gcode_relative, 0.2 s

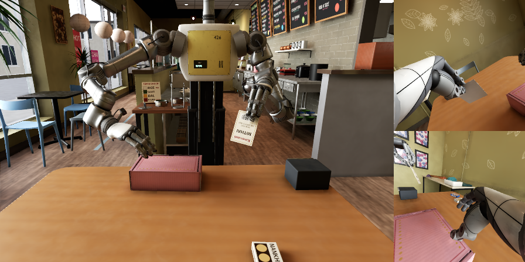R 629 -246 893, 4 62 -78, 77 48 41, 63, tips 12 12 134, 25 91 135, 7 90 135, -11 92 131. L 588 114 1017, 46 -33 -82, -83 18 -54, 0, tips 17 -42 134, 25 -54 136, 6 -55 135, -11 -54 130. Base. Camera 1420 -93 1193, -96 2 -28, 2 100 0

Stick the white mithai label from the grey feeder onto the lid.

T1 G91 G1 X0.0 Y-0.5 Z-0.1
T2 G91 G1 X-6.7 Y-45.9 Z2.5 A3.3 B2.3 C0.8 S0.0
T2 M100 (ring) 0.0 -1.8 1.0
